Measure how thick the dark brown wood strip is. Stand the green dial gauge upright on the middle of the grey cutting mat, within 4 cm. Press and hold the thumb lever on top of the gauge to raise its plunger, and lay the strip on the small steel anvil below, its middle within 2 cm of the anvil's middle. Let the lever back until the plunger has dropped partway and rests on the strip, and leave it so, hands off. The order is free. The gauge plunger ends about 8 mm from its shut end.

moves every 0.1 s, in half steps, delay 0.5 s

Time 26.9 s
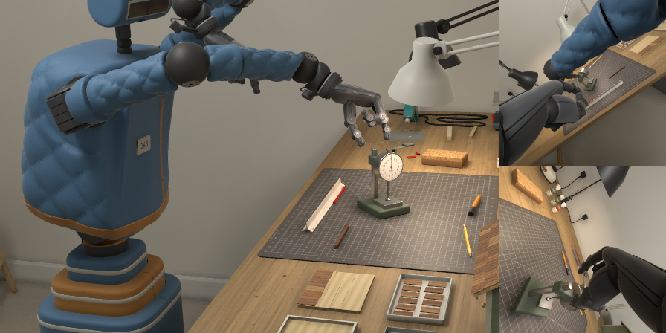C516 R562615708525586455597480517034t517513625i527583627m506544575r487540567e461564683 L484588730500600500405500531000t535423595i530390620m506460565r487462559e488539812

hold
R492496493500502500500t500512502i499494501 L508500509498502499500
R482494477504504499500t500517500i499489501 L525506521495506496500
R473492461508508501500t500517497i499490500 L542512533492512493500
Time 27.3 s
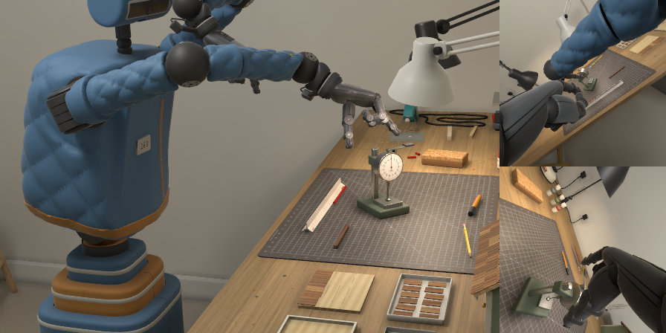C516 R562615708525586455597480517070t517488622i529604624m506544575r487540567e461564683 L484588730500600500405500531000t535423595i530390620m506460565r487462559e488539812

R466490451510510501500t500512491i499492499 L554516541490516492500
R462488445511512499500t501512485i500493493e467494453 L561520546488516492500
R460490442511512499500t500511488i499489487e463492454 L566520543489516490500
R461496440512512502500t500511493i499489485 L567520539489516490500
R462502439515514501500t500510498i499490490 L570520532489518490500
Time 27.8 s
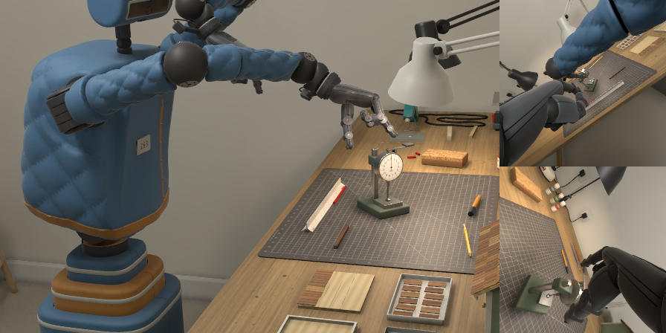C516 R561614705525586456597480515057t517497623i528597626m506544575r487540567e460563680 L486589732501600498406502533000t535423595i530390620m506460565r487462559e490540815

R463508439516516501500t500511499i499490495 L572522524489518490500e522550566
R467516440516518501500t500504500i499490499 L575522517489516490500e517548556
R470522444516518501500t500501500i499495500 L575522510490516492500e516550547
R474530445516516501500t500498500i499495500 L575522502490516492500e515550530
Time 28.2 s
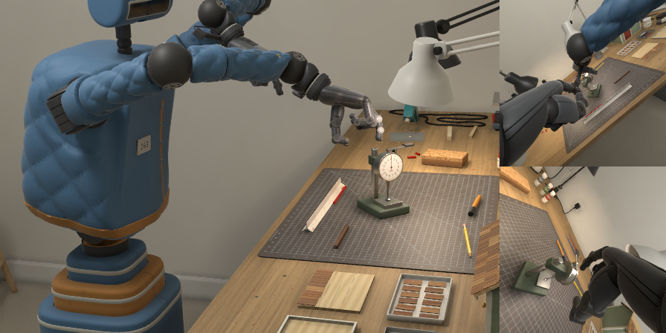C516 R553613693521590461598479505033t517514610i527584619m506544575r487540567e452562670 L500593741507599490411511544000t535423595i530390620m506460565r487462559e499547832

R479534451516516501500t500499500i500496500 L575522491491516490500e515546520
R481538456516518501500t500501500e496516488 L573522484491516490500e513542504
R485544457517518499500t500504500e492526485 L573520478492514491500
R486544459517518499500t501503499i500497499 L569516470492512491500
